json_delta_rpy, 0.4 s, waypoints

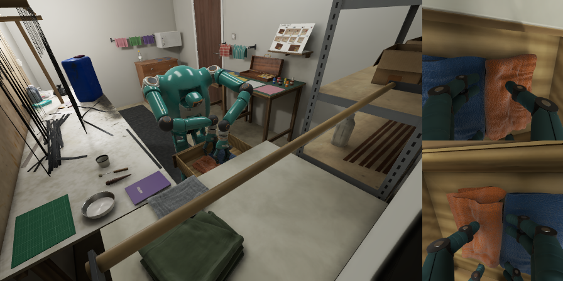R 365 -1 769, 12 -22 -97, -22 94 -25, 43, tips 0 -31 146, 12 30 147, -12 29 147. L 481 23 770, 16 -20 -97, 12 -97 22, 43, tips 0 30 146, 12 -30 147, -12 -30 147. Base. Camera 1320 -444 1554, -76 36 -54, 46 88 -5

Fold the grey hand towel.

{"right": {"position": {"x": -0.7, "y": 8.6, "z": 85.6}, "rotation": {"roll": 10.0, "pitch": 1.2, "yaw": 0.7}, "grip": 0.35, "thumb": {"thumb_x": 0.0, "thumb_y": -0.3, "thumb_z": 0.0}, "index": {"index_x": 0.0, "index_y": 1.1, "index_z": 0.0}, "middle": {"middle_x": 0.0, "middle_y": 0.2, "middle_z": 0.0}}, "left": {"position": {"x": -0.9, "y": 8.1, "z": 86.3}, "rotation": {"roll": 9.9, "pitch": 1.8, "yaw": 0.6}, "grip": 0.35, "thumb": {"thumb_x": 0.0, "thumb_y": 0.2, "thumb_z": 0.0}, "index": {"index_x": 0.0, "index_y": -0.5, "index_z": 0.0}, "middle": {"middle_x": 0.0, "middle_y": -0.4, "middle_z": 0.0}}, "base": {"forward": 0.0, "left": 0.2, "turn_left": 0.0}}
